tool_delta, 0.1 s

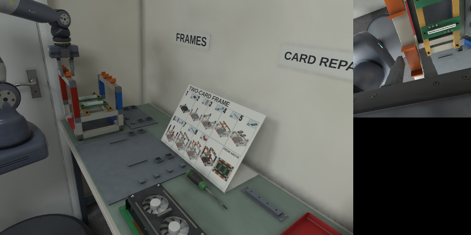R -474 253 988, 0 100 1, 82 0 58, 33. Base. Camera 547, 2 41 91, 100 -5 0

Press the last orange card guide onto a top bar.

R499501491500500500501
